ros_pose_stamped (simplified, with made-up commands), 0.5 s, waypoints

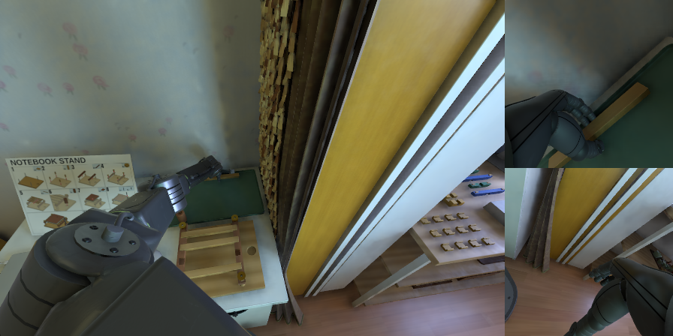R 223 -260 612, -9 -3 -100, 95 29 -10, 81, tips 13 -10 103, 18 89 104, 3 90 105, -11 90 102, -24 88 86. L 558 559 767, 4 4 -100, -73 -69 -5, 28, tips 12 -19 104, 20 -59 106, 5 -59 105, -8 -34 55, -18 -33 50. Base. Head 35 45. Camera 118 47 1474, 58 41 -70, 58 -81 0
right_pose: {position: {x: 0.2226, y: -0.2603, z: 0.6118}, orientation: {x: -0.593, y: -0.804, z: 0.040, w: 0.028}}
right_gripper: {position: 0.0806}
right_thumb: {thumb_x: 0.0125, thumb_y: -0.0104, thumb_z: 0.1033}
right_index: {index_x: 0.0177, index_y: 0.0890, index_z: 0.1043}
right_middle: {middle_x: 0.0033, middle_y: 0.0896, middle_z: 0.1053}
right_ring: {ring_x: -0.0105, ring_y: 0.0899, ring_z: 0.1022}
right_little: {little_x: -0.0236, little_y: 0.0879, little_z: 0.0857}
left_pose: {position: {x: 0.5582, y: 0.5589, z: 0.7674}, orientation: {x: -0.918, y: 0.395, z: -0.009, w: 0.025}}
left_gripper: {position: 0.0277}
left_thumb: {thumb_x: 0.0124, thumb_y: -0.0187, thumb_z: 0.1044}
left_index: {index_x: 0.0201, index_y: -0.0595, index_z: 0.1055}
left_middle: {middle_x: 0.0050, middle_y: -0.0585, middle_z: 0.1054}
left_ring: {ring_x: -0.0083, ring_y: -0.0340, ring_z: 0.0554}
left_little: {little_x: -0.0181, little_y: -0.0330, little_z: 0.0500}
base: {forward: 0.0000, left: 0.0000, turn_left: 0.000}
head: {pan: 0.619, tilt: 0.779}

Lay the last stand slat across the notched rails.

right_pose: {position: {x: 0.2227, y: -0.2601, z: 0.6119}, orientation: {x: -0.593, y: -0.804, z: 0.040, w: 0.028}}
left_pose: {position: {x: 0.5581, y: 0.5589, z: 0.7660}, orientation: {x: -0.918, y: 0.395, z: -0.009, w: 0.025}}
left_gripper: {position: 0.0034}
left_thumb: {thumb_x: 0.0122, thumb_y: -0.0252, thumb_z: 0.1047}
left_index: {index_x: 0.0202, index_y: -0.0481, index_z: 0.1056}
left_middle: {middle_x: 0.0050, middle_y: -0.0490, middle_z: 0.1055}
left_ring: {ring_x: -0.0083, ring_y: -0.0342, ring_z: 0.0554}
left_little: {little_x: -0.0176, little_y: -0.0334, little_z: 0.0493}
base: {forward: 0.0000, left: 0.0002, turn_left: 0.000}
head: {pan: 0.617, tilt: 0.779}
